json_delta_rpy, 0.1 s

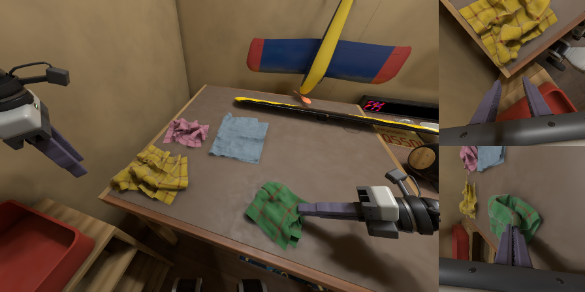R 311 -230 825, 27 77 -58, -20 -54 -82, 2. L 374 353 942, 0 0 -100, -74 -67 0, 44. Base. Head 0 45. Camera 151 0 1231, 71 0 -71, 0 -100 0

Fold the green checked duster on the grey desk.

{"right": {"position": {"x": -0.3, "y": -0.8, "z": -0.3}, "rotation": {"roll": 0.1, "pitch": 0.0, "yaw": 0.1}, "grip": 0.11}}
